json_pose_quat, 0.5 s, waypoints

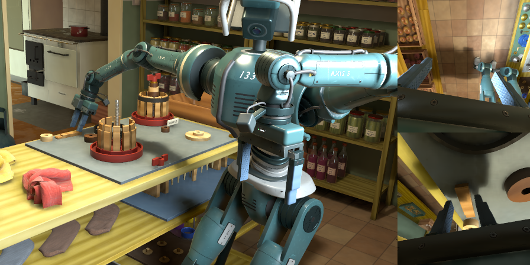R 214 -816 847, 36 -8 -93, -14 98 -14, 40. L 410 430 1099, 0 0 -100, 0 -100 0, 110. Base. Camera 1024 998 1446, -60 -75 -29, -79 61 6
{"right": {"position": [0.214, -0.816, 0.847], "rotation": [0.178, -0.080, 0.979, -0.057], "gripper": 0.040}, "left": {"position": [0.410, 0.430, 1.099], "rotation": [0.000, -1.000, 0.000, 0.000], "gripper": 0.110}, "base": [0.000, 0.000, 0.000]}

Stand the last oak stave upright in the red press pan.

{"right": {"position": [0.213, -0.816, 0.830], "rotation": [0.176, -0.079, 0.980, -0.055]}, "left": {"position": [0.410, 0.430, 1.100]}}
